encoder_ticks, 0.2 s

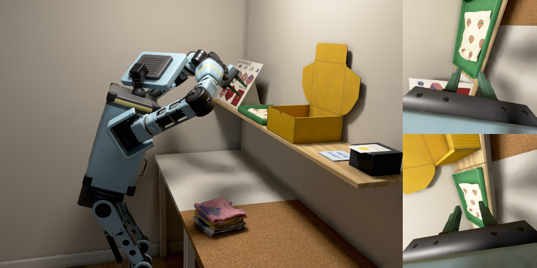R joints 136 28 -75 93 -106 91 150, 559 -110 1372, 76 8 -65, -65 -3 -76, 40. L joints 140 22 -79 92 74 -95 -20, 545 77 1371, 76 0 -65, -65 -5 -76, 38. Torso joints 471. Base. Camera 24 -1910 1636, 18 95 -25, 98 -18 1
3598,2366,1195,3106,839,3088,3754,40,3640,2298,1152,3092,2888,969,1826,38,471,0,0,2048

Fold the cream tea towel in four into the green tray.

3606,2373,1200,3117,847,3098,3757,40,3644,2304,1162,3109,2889,958,1835,38,471,0,0,2048
